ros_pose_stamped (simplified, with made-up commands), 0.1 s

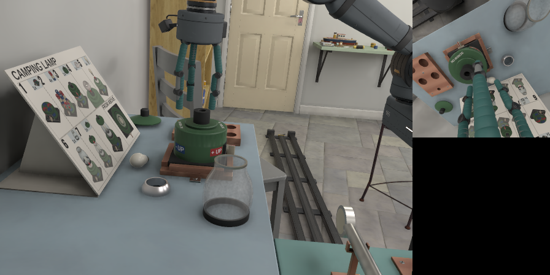R 655 98 172, 2 -2 -100, -30 95 -2, 72. Camera 590 985 406, 3 -94 -34, -100 -6 7
pose: {position: {x: 0.6546, y: 0.0975, z: 0.1721}, orientation: {x: -0.153, y: 0.988, z: -0.011, w: 0.011}}
gripper: {position: 0.0717}

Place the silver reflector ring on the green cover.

pose: {position: {x: 0.6655, y: 0.1190, z: 0.1740}, orientation: {x: -0.249, y: 0.968, z: -0.014, w: 0.019}}
